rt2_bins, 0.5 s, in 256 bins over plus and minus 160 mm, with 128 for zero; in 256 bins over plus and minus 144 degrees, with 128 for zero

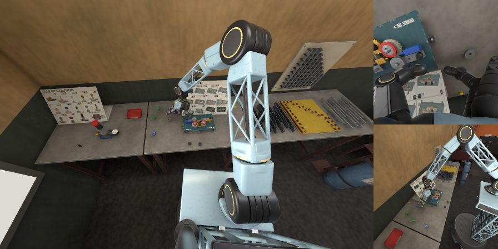R 654 290 956, -1 2 -100, 20 98 2, 36, tips 0 -31 158, 30 123 158, 0 28 160, -30 121 161. Base. Camera 11 208 1770, 56 4 -83, 7 -100 0

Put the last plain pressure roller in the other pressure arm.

0 140 212 105 127 128 103 195 128 129 128 128 128 128 128 128 128 128 130 127 128 128 128
